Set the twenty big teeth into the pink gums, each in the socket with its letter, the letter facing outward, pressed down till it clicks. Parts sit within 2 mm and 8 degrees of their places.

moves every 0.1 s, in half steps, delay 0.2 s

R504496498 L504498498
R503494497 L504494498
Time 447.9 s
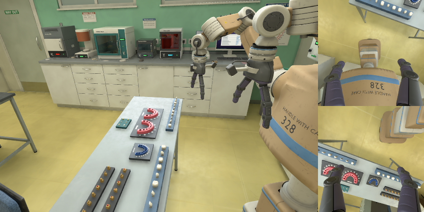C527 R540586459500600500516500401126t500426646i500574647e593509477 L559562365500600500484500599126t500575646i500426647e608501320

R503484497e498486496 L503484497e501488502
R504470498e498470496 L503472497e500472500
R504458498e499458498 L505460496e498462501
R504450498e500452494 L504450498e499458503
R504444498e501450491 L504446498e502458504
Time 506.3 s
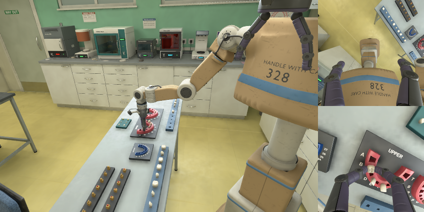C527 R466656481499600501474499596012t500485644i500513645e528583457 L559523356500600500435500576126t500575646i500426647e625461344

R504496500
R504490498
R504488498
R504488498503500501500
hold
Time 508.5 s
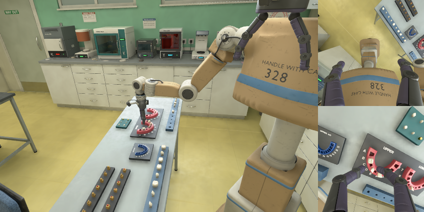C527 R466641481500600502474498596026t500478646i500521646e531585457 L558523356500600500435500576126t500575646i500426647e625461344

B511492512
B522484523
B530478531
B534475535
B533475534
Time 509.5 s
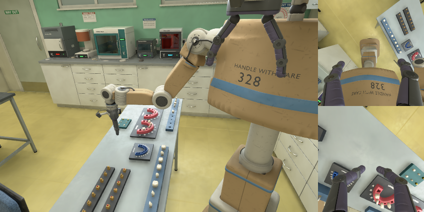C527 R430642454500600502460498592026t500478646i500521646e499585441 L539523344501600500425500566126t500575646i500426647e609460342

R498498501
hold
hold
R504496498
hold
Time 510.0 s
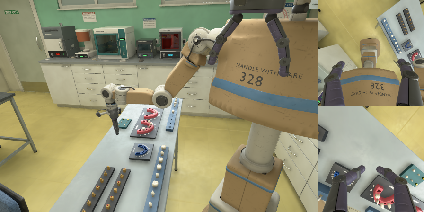C527 R430642455500600501460499592026t500478646i500521646e498585441 L539523345500600500425500566126t500575646i500426647e607461342

hold
hold
R498496486500496500500t500505500i500496501
R497498467497492499500
R498498442497488499500i500496500
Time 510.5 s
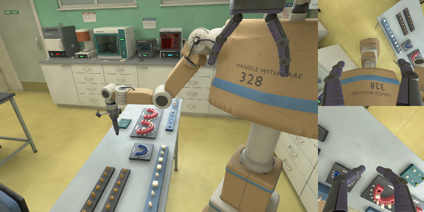C527 R431641454500600501460499591026t500478646i500521646e498585440 L540523345500600500425500566126t500575646i500426647e608461342

R496496419496484500500t500507498i500490497
R498498397495478498500t500501500i500499500
R502498382494474496500
R509498377494472496500i500503501
R517498376492472497500
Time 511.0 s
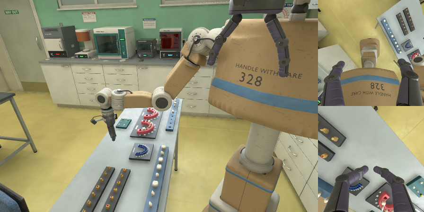C527 R429642434502600498446503584012t500485646i500514646e496584431 L540523345500600500425500566126t500575646i500426647e608460342

R526498376491472495500
R532498380493472494500
R540498383494472496500
R548498387494474496500
R555498388493474494500
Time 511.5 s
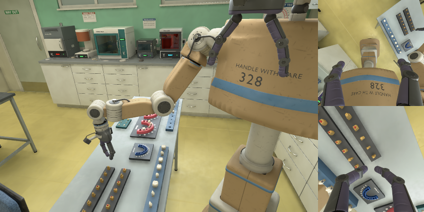C527 R435643400508600494426510567015t500484646i500516647e498583417 L540523345500600500425500566126t500575646i500426647e608460342

R560500390495472493500
R567500396495472493500
R575500399495472493500
R582498405495474493500
R585498412495474493500
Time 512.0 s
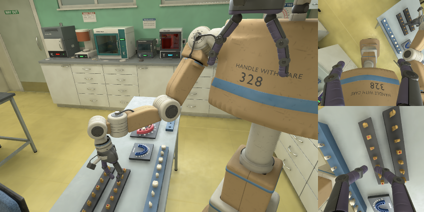C527 R450643370515599493412516545015t500484646i500516647e503582404 L540523345500600500425500566126t500575646i500426647e608461342

R584498421497474493500
R579498434498478494500
R567498448498482494500
R555498462498486496500
R541496474498490496500
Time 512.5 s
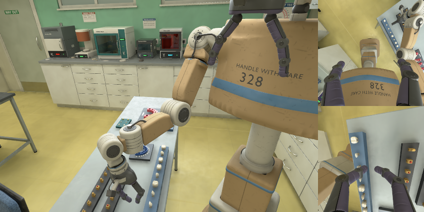C527 R472644349522597495406522524015t500484646i500516647e512581395 L540523345500600500425500566126t500575646i500426647e608461342

R532498482499492498500
R518498490
R511498495499498498500
R508496499
hold
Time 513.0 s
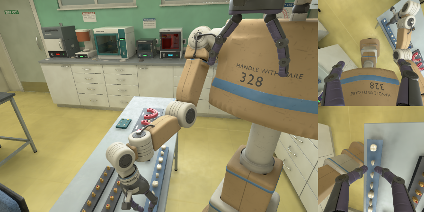C527 R480644343524597496404524517015t500484646i500516647e514581393 L540523345500600500425500566126t500575646i500426647e608461342

hold
hold
R504508500
R504522500
R504528498
R502528499
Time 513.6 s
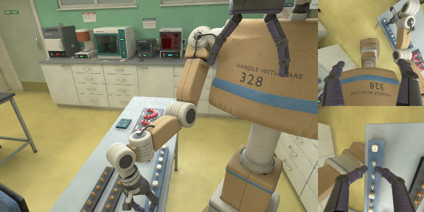C527 R480646343525597496405525516015t500484646i500516647e514580393 L540523345500600500425500566126t500575646i500426647e608461342

R503522501
R503512501t500506500i500495500
R503504501
Rt500506500i500495500
Rt500506500i500495500
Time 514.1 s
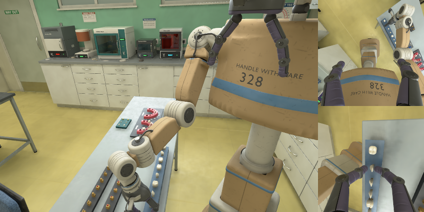C527 R480652343525597496405526516010t500487646i500514647e513579392 L540523345500600500425500566126t500575646i500426647e608461342

Rt500501499i500499499
Rt500510494i500484492
Rt500520488i500469482
Rt500527484i500462474
R504492500i500463475
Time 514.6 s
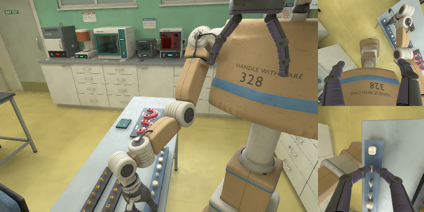C527 R480653343525597496405525516002t500491645i500510646e513579392 L540523345500600500425500566126t500575646i500426647e608461342

R504480500t500525485
R503468503
R497458514500506500500
R489454526500514500500
R476460547500524500500
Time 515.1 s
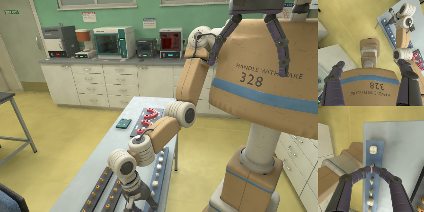C527 R480648343525597496405525517000t500493645i500509646e514581394 L540523345500600500425500566126t500575646i500426647e608461342

R466472569500534500500
R458486591502544499500
R454494606502552499500
R454496617502554499500
R458498617500554500500
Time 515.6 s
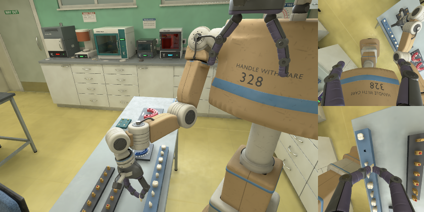C527 R471641360522597488414525545000t500493645i500509646e516588405 L540523345500600500425500566126t500575646i500426647e608461342

R462498622502554499500
R467498622502554499500e505514543
R471498627502554499500
R475498627502552499500
R480498632503554501500
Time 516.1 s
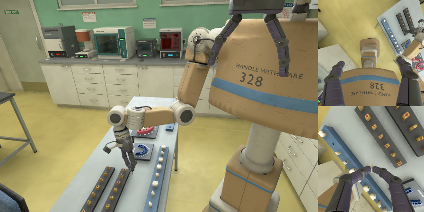C527 R460641392514597478447526580000t500493645i500509646e518593418 L540523345500600500425500566126t500575646i500426647e608461342

R485498634503554501500
R490498636502554499500
R496498634502554499500
R503498636502554499500
R506498632502552499500
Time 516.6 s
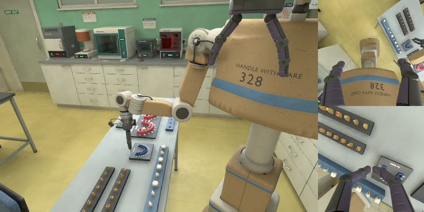C527 R455641428502596474492526596000t500493645i500509646e518594429 L540523345500600500425500566126t500575646i500426647e608461342

R511498634502554499500
R518498636502554499500
R523498631502552499500
R528498634504554498500
R533498631504556498500
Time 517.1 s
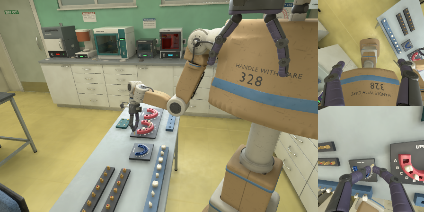C527 R457641464489596476539527588000t500493645i500509646e515593440 L540523345500600500425500566126t500575646i500426647e608461342

R537498630502556499500
R543498629502554499500
R547498623502554499500
R552498619502554499500
R555498616504554498500
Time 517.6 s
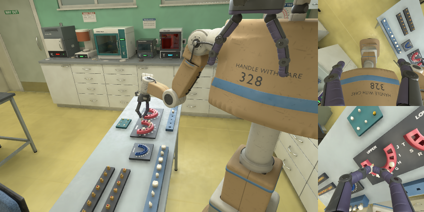C527 R465641499479596484577526558000t500493645i500509646e511589455 L540523345500600500425500566126t500575646i500426647e608461342

R555498605503550497500
R553498590501544497500
R545500570502536499500
R537504558502530499500
R527508539501520497500
